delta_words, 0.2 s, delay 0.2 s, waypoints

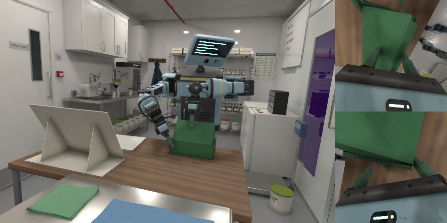R 34 368 1112, 50 86 5, 12 -1 -99, 110. L 154 268 1146, -2 100 -7, 26 7 96, 60. Base. Camera 1280, 1 17 99, 100 -4 0

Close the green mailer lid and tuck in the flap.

R up 1 tipaway 0 close 1 L left 2 down 6 near 4 tipnear 7 tipleft 2 close 1 B501500500
